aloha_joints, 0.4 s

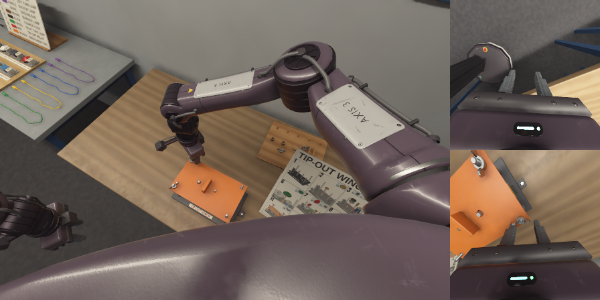R joints 84 -2 -115 69 -64 2 50, 476 42 973, 1 0 -100, 92 39 1, 38. L joints 93 92 -132 114 -54 -15 -144, 287 418 961, 0 0 -100, 95 32 0, 41. Torso joints 922. Base. Head -10 60. Camera 121 -9 1616, 49 -9 -87, -17 -98 0
[1.629, 1.614, -2.296, 1.994, -0.944, -0.259, -2.522, 0.38, 1.461, -0.036, -2.012, 1.200, -1.120, 0.040, 0.870, 0.34, 0.922, 0.000, 0.000, 0.000, -0.174, 1.047]

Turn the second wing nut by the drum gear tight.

[1.631, 1.613, -2.293, 1.996, -0.949, -0.258, -2.519, 0.38, 1.463, -0.168, -2.045, 1.090, -1.117, 0.100, 0.813, 0.34, 0.921, 0.000, 0.000, 0.000, -0.174, 1.047]
